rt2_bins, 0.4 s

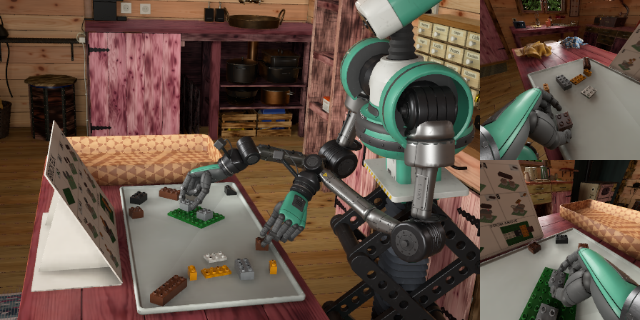R 559 -113 39, 40 40 -82, 72 -69 1, 15, tips 15 27 124, 15 67 125, 7 45 62, -10 42 56, -22 42 51. L 367 94 36, 58 -4 -82, -6 -100 0, 27, tips 15 -18 124, 15 -76 125, 6 -43 74, -10 -40 66, -22 -39 59. Base. Camera 556 1507 711, -8 -95 -32, -100 7 4

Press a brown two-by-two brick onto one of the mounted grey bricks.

0 128 128 121 128 128 128 254 128 128 128 128 128 128 128 128 128 128 128 128 128 128 128 130 128 122 128 128 128 211 128 126 128 128 132 128 128 128 128 128 128 128 128 128 128 128 128 128
